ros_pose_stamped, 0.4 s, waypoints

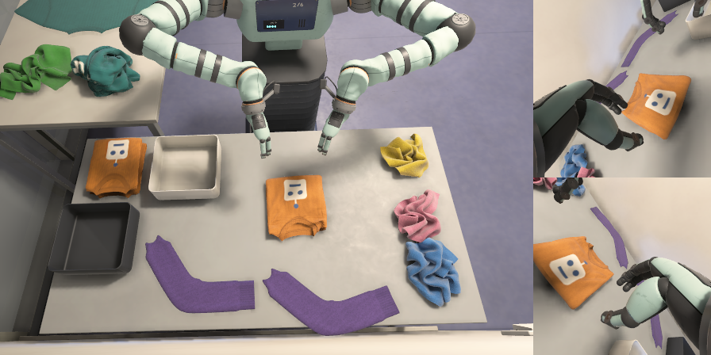R 506 -86 960, 6 -3 -100, 97 22 5, 45, tips 12 11 104, 18 68 105, 3 68 106. L 503 99 959, 5 -4 -100, -90 43 -6, 44, tips 13 -11 105, 18 -68 106, 3 -68 106. Base. Camera 1003 -65 1797, -42 -2 -91, 3 100 -3
right_pose: {position: {x: 0.5059, y: -0.0862, z: 0.9603}, orientation: {x: 0.625, y: 0.780, z: 0.008, w: 0.034}}
right_gripper: {position: 0.0446}
right_thumb: {thumb_x: 0.0124, thumb_y: 0.0107, thumb_z: 0.1044}
right_index: {index_x: 0.0182, index_y: 0.0677, index_z: 0.1053}
right_middle: {middle_x: 0.0033, middle_y: 0.0680, middle_z: 0.1055}
left_pose: {position: {x: 0.5031, y: 0.0994, z: 0.9592}, orientation: {x: -0.532, y: 0.846, z: -0.029, w: 0.009}}
left_gripper: {position: 0.0440}
left_thumb: {thumb_x: 0.0126, thumb_y: -0.0110, thumb_z: 0.1046}
left_index: {index_x: 0.0181, index_y: -0.0675, index_z: 0.1056}
left_middle: {middle_x: 0.0033, middle_y: -0.0676, middle_z: 0.1056}
base: {forward: 0.0000, left: 0.0000, turn_left: 0.000}

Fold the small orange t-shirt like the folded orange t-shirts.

right_pose: {position: {x: 0.5177, y: -0.0662, z: 0.8768}, orientation: {x: 0.711, y: 0.672, z: 0.131, w: 0.159}}
right_gripper: {position: 0.0445}
right_thumb: {thumb_x: 0.0125, thumb_y: 0.0104, thumb_z: 0.1044}
right_index: {index_x: 0.0181, index_y: 0.0679, index_z: 0.1053}
right_middle: {middle_x: 0.0033, middle_y: 0.0673, middle_z: 0.1055}
left_pose: {position: {x: 0.5123, y: 0.0936, z: 0.8764}, orientation: {x: -0.468, y: 0.859, z: -0.187, w: 0.094}}
left_thumb: {thumb_x: 0.0126, thumb_y: -0.0099, thumb_z: 0.1046}
left_index: {index_x: 0.0181, index_y: -0.0685, index_z: 0.1056}
left_middle: {middle_x: 0.0033, middle_y: -0.0686, middle_z: 0.1056}
base: {forward: -0.0002, left: 0.0000, turn_left: 0.000}
